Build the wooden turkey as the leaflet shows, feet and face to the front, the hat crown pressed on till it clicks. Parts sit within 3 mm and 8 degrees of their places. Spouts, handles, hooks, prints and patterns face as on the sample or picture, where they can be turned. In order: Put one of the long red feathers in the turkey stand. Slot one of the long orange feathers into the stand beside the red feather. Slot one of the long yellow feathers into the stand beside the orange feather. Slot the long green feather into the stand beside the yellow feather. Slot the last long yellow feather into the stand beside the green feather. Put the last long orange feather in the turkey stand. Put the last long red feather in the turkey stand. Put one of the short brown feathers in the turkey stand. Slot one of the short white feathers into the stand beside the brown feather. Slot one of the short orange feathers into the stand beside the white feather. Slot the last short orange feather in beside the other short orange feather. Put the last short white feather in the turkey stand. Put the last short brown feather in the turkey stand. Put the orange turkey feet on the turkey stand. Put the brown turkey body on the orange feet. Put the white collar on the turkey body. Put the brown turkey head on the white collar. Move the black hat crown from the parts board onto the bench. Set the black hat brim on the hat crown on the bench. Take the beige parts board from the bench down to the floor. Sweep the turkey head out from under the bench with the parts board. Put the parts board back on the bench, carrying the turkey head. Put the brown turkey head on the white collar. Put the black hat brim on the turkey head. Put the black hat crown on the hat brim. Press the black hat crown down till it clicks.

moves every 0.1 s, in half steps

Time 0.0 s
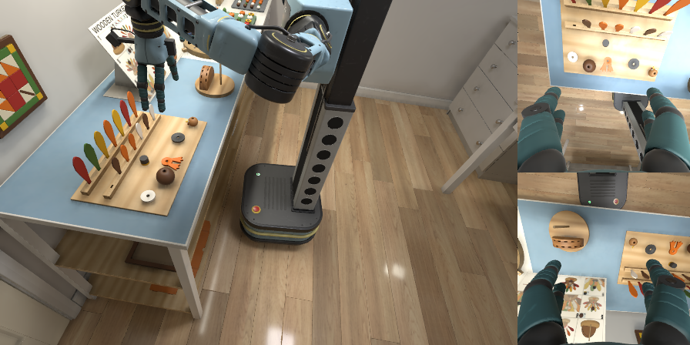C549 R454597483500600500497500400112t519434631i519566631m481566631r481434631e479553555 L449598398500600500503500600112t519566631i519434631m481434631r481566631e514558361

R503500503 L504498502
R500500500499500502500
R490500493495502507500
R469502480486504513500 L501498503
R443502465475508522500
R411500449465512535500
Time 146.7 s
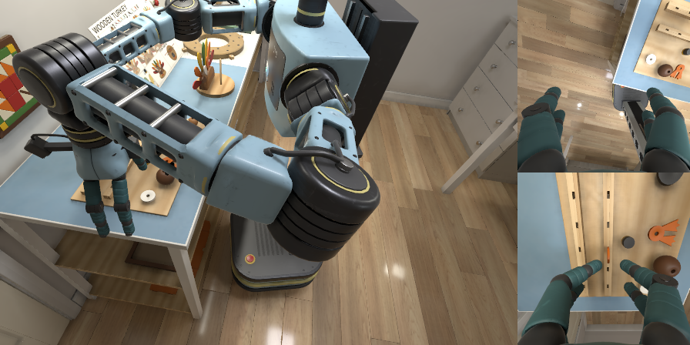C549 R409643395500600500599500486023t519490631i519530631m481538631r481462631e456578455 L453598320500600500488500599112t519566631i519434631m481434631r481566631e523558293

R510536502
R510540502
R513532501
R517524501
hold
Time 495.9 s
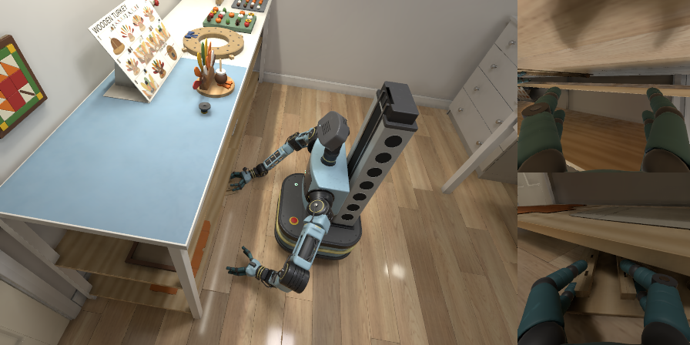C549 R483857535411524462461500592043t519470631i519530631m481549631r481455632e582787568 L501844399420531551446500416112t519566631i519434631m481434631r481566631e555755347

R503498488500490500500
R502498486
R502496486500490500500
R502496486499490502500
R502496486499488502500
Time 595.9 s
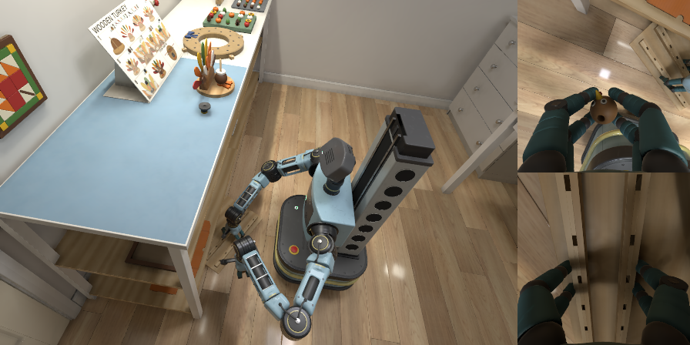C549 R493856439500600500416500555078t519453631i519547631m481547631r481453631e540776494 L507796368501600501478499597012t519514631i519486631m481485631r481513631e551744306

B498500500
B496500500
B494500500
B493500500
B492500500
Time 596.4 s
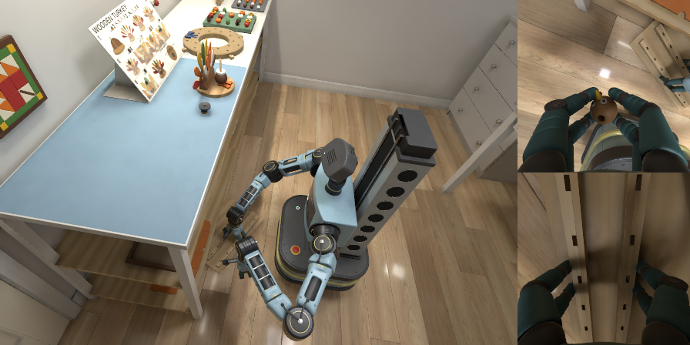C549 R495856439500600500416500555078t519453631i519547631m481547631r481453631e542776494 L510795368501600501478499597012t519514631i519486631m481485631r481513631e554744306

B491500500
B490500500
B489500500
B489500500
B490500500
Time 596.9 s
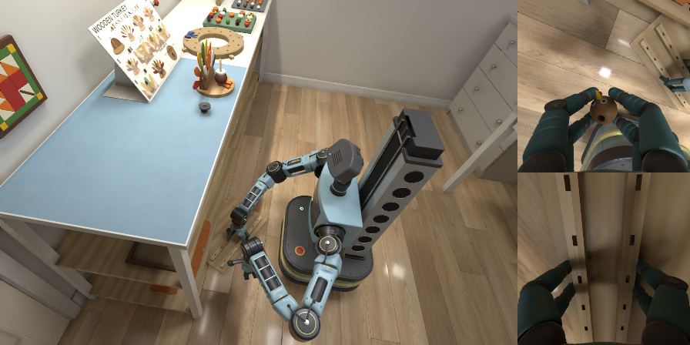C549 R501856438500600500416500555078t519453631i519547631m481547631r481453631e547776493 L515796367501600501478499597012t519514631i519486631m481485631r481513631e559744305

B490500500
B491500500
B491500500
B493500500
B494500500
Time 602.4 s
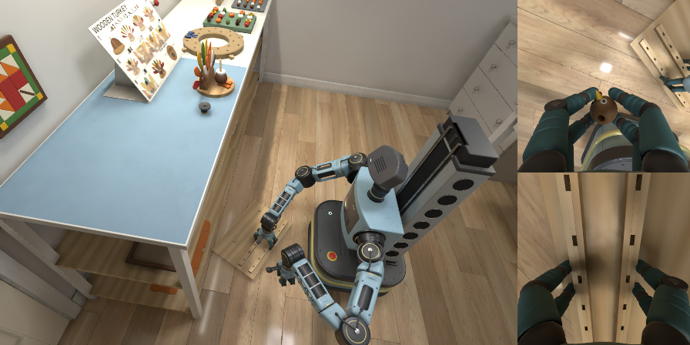C549 R538856434500600500416500555078t519453631i519547631m481547631r481453631e585776488 L553796363501600501477499597012t519514631i519486631m481485631r481513631e597744300

B489500500
B490500500
B490500500
B491500500
B492500500
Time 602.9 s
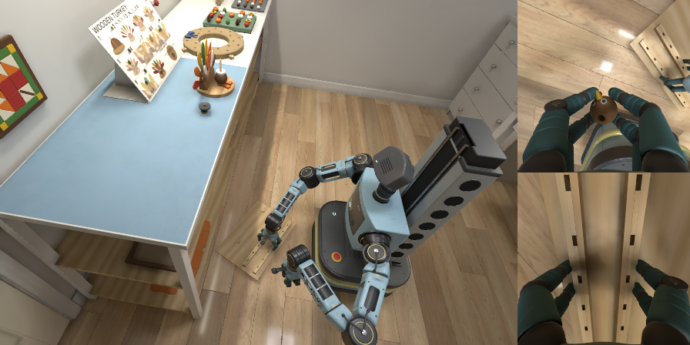C549 R544856433500600500416500555078t519453631i519547631m481547631r481453631e591776488 L558796362501600501477499597012t519514631i519486631m481485631r481513631e602744299

B494500500
B495500500
B496500500
hold
hold
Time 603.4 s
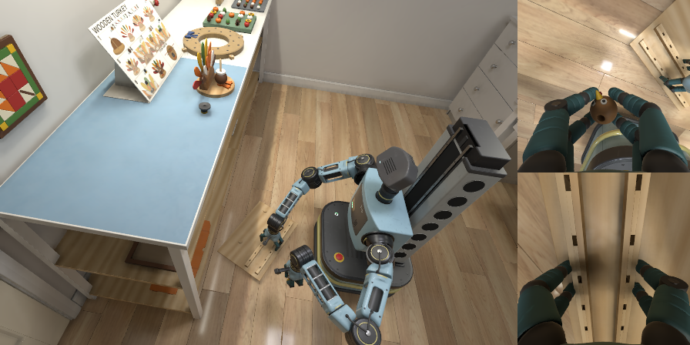C549 R546856432500600500416500555078t519453631i519547631m481547631r481453631e593776487 L561796361501600501477499597012t519514631i519486631m481485631r481513631e605744299

B499500500
B497500500
B495500500
B493500500
B492500500
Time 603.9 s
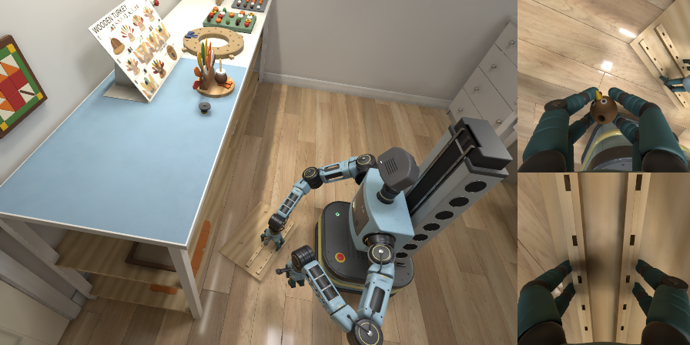C549 R548856432500600500416500555078t519453631i519547631m481547631r481453631e595776487 L562796361501600501477499597012t519514631i519486631m481485631r481513631e607744299

B491500500
B490500500
B490500500
B490500500
B490500500
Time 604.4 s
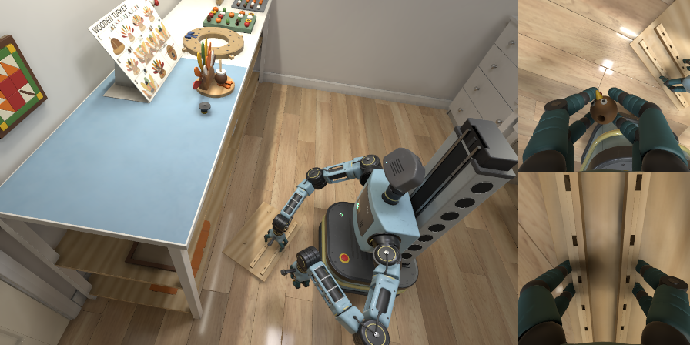C549 R553856432500600500416500555078t519453631i519547631m481547631r481453631e600776487 L568796361501600501477499597012t519514631i519486631m481485631r481513631e612744298

B489500500
B490500501
B491500501
B492500500
B493500499
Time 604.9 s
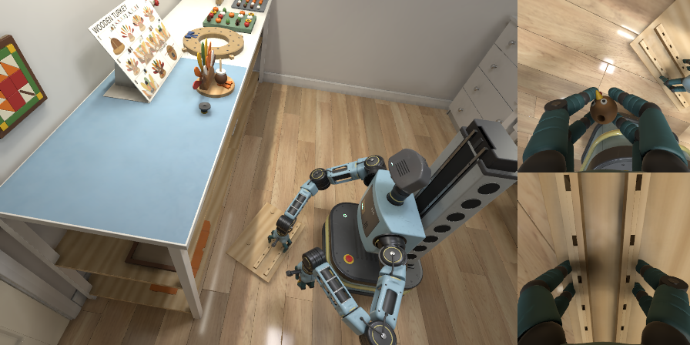C549 R558856431500600500416500555078t519453631i519547631m481547631r481453631e605776486 L572796360501600501477499597012t519514631i519486631m481485631r481513631e617744298

B495500500
B497500500
B498500500
hold
B498500500
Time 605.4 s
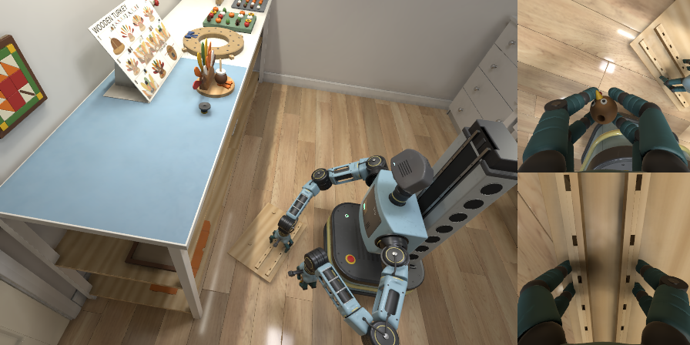C549 R560856431500600500416500555078t519453631i519547631m481547631r481453631e606776486 L574796360501600501477499597012t519514631i519486631m481485631r481513631e618744297

B497500500
hold
hold
hold
hold
R500476504501506503500
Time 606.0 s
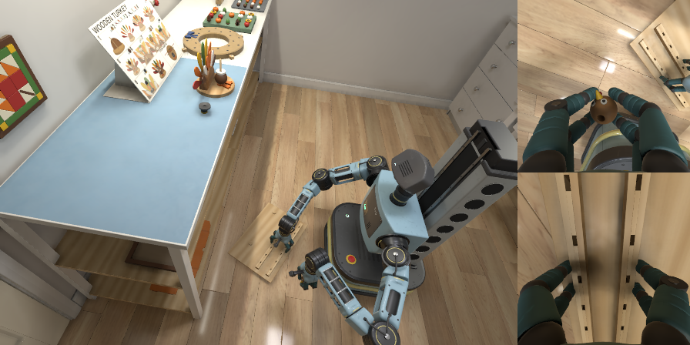C549 R561856431500600500416500555078t519453631i519547631m481547631r481453631e607776486 L575796360501600501477499597012t519514631i519486631m481485631r481513631e619744297

R500456511501514503500
R499430519501524503500
R496414524501532503500
R492408529501538503500
R488408529501540503500
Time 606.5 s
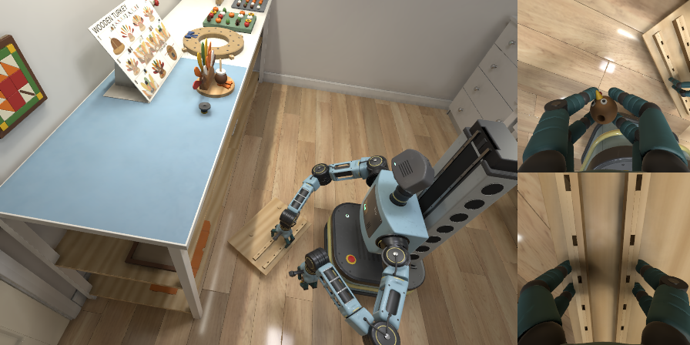C549 R560844434500600500426500567078t519453631i519547631m481547631r481453631e606772493 L575796360501600501477499597012t519514631i519486631m481485631r481513631e619744297

R485412531502542501500
R483416530502542501500
R481422529502544501500
R479426530502544501500
R479432528502544501500
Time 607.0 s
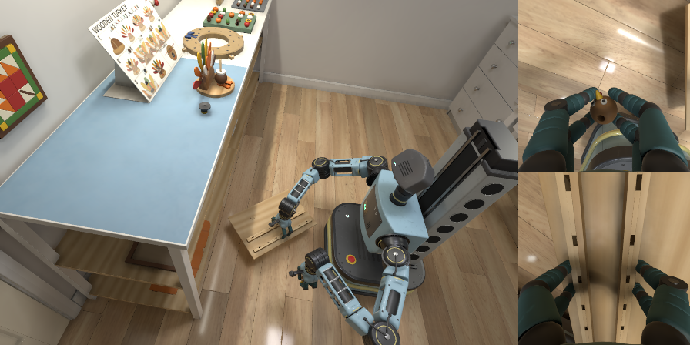C549 R557830439500600500446500584078t519453631i519547631m481547631r481453631e606767499 L575796360501600501477499597012t519514631i519486631m481485631r481513631e619744297

R477434529501542503500
R477438529501542503500
R477442529502542501500
R476444527502542501500
R476446527502542501500
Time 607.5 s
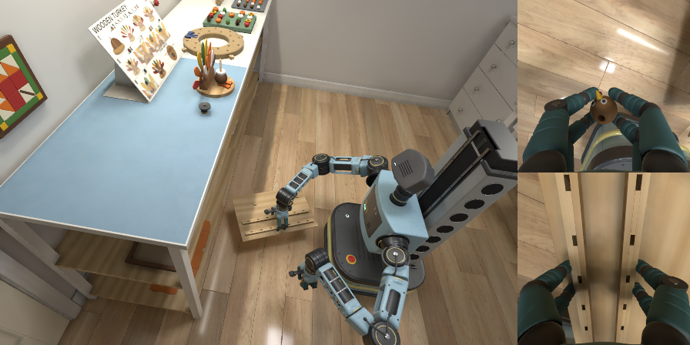C549 R553819445500600499472501596078t519453631i519547631m481547631r481453631e605763501 L575796360501600501477499597012t519514631i519486631m481485631r481513631e619744297

R476448525502542501500
R476450525502542501500
R477452523502544501500
R478456521502544501500
R481458520502544501500
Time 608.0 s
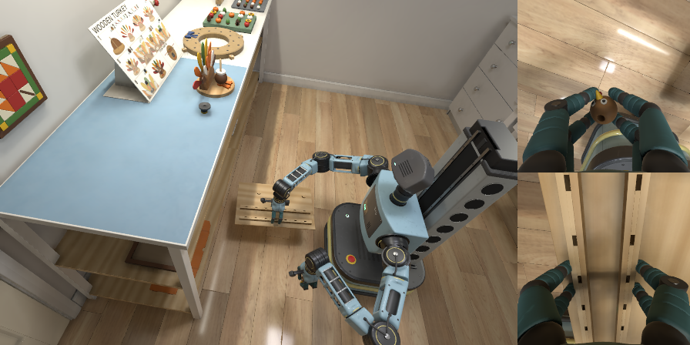C549 R548809450500600499505501600078t519453631i519547631m481547631r481453631e604760502 L575796360501600501477499597012t519514631i519486631m481485631r481513631e619744297

R481460518502542501500
R481464518502542501500
R482466516502542501500e493494491
R483468515502544501500
R486470513503544499500t500536494r500552486
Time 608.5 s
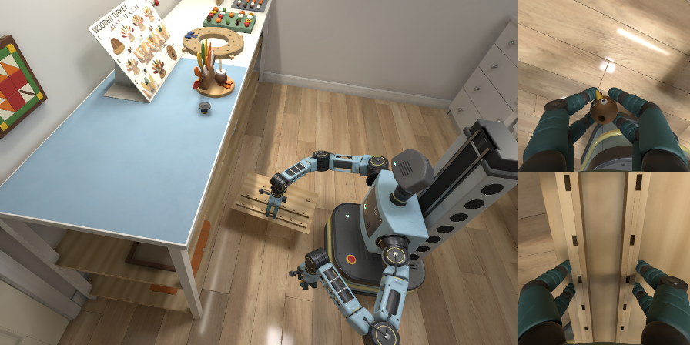C549 R544802453499600499533502594078t519453631i519547631m481547631r481453631e603758502 L575796360501600501477499597012t519514631i519486631m481485631r481513631e619744297

R486474513503544499500
R486476512503542499500
R487478510502542501500
R488480508503542499500
R489484506503542499500
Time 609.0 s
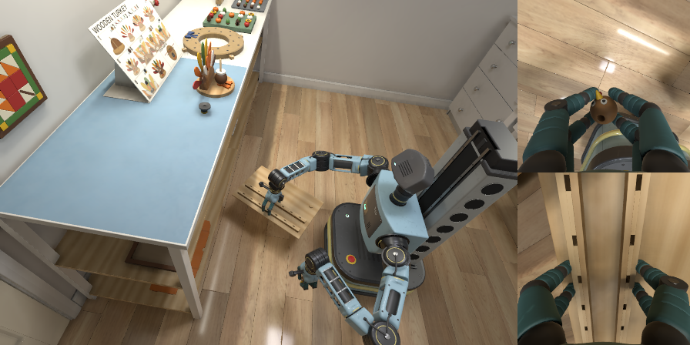C549 R541799456499600499560501580078t519453631i519547631m481547631r481453631e602756501 L575796360501600501477499597012t519514631i519486631m481485631r481513631e619744297

R490486504503542497500
R491486505503542499500
R491486505503544499500
R491488505503544499500
R491488505501544498500
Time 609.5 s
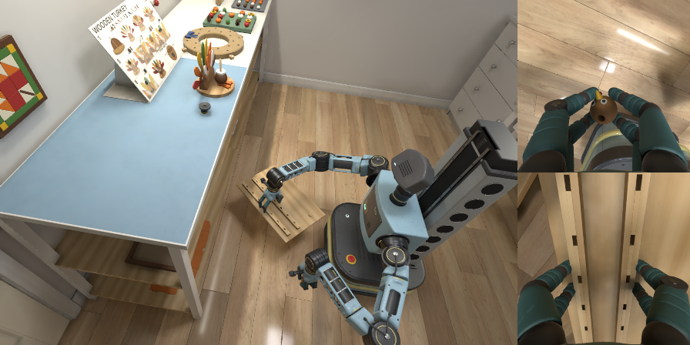C549 R539797457499600500580501559078t519453631i519547631m481547631r481453631e601756499 L575796360501600501477499597012t519514631i519486631m481485631r481513631e619744297

R491488505501542498500
R491488505501542498500
R492490503501542498500
R492490503501542498500
R492492503501544498500
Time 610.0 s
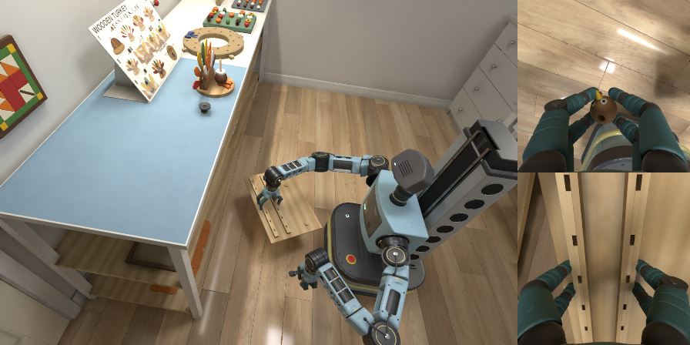C549 R537796457500600500594500534078t519453631i519547631m481547631r481453631e600755498 L575796360501600501477499597012t519514631i519486631m481485631r481513631e619744297

R492492503501544498500
R493492501501542498500
R495492502501540498500
R495494502501536498500
R497494503501532498500
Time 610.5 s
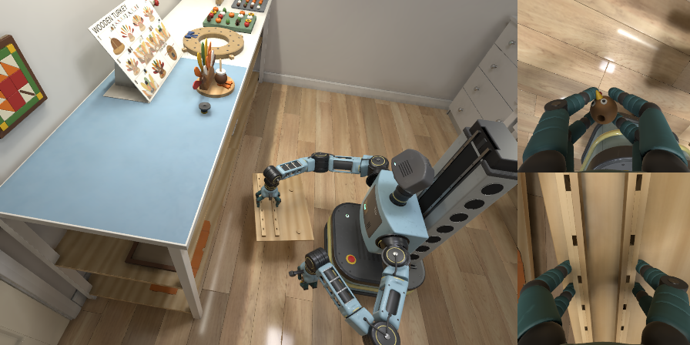C549 R535795458500600500600500506078t519453631i519547631m481547631r481453631e600755496 L575796360501600501477499597012t519514631i519486631m481485631r481513631e619744297

R497494501501530498500
R497494501501528498500
R497494501499520497500
hold
hold
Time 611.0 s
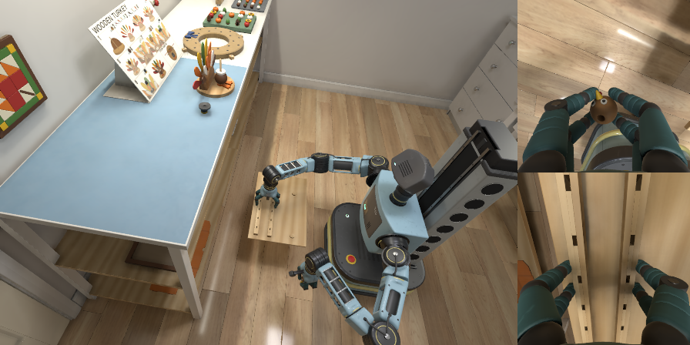C549 R534795458500600500599500489078t519453631i519547631m481547631r481453631e599755495 L575796360501600501477499597012t519514631i519486631m481485631r481513631e619744297

hold
R503496499
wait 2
R502492501 L500494500
R502486501e502496496 L500490500e499492502
R502476501e502486496 L500480500e499482502
R502468501e502476496 L502472501e500472500
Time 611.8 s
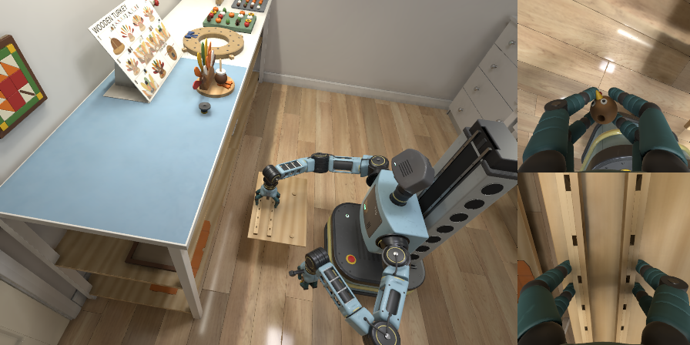C549 R534794458500600500599500489078t519453631i519547631m481547631r481453631e600754495 L575794360500600501477499597012t519514631i519486631m481485631r481513631e619743297

R500460500e502462496 L502464501e499464502
R500452500e502454496 L502456501e499456502
R500442500e501446498 L502446501e499450502
R502434501e499444497 L500438500e499448502
R502434501e501444498 L500438500e499448502
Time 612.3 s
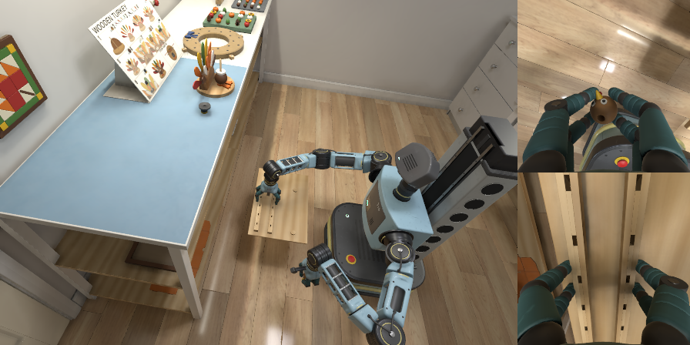C549 R534785458500600500599500489078t519453631i519547631m481547631r481453631e599746495 L575786360500600501477499597012t519514631i519486631m481485631r481513631e619734297

R502436501e499444497 L500440500e499448502
R502444501e499448497 L502446501e499452502
R502448501e499450497 L502450501e499456502
R502450501e501452498 L502452501e499456502
R502450501e501452498 L502454501e499456502
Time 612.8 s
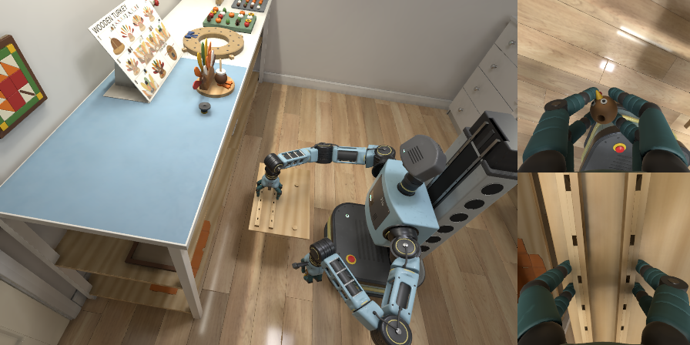C549 R534776458500600500599500489078t519453631i519547631m481547631r481453631e599736495 L575776360500600501477499597012t519514631i519486631m481485631r481513631e619725297

R502448501e502452496 L502452501e499454502
R502444501e502448496 L502448501e499450502
R500440500e502442496 L500444500e499446502
R501440498e501440498 L500444500e499444502
R502442501e499444497 L500444500e497448501
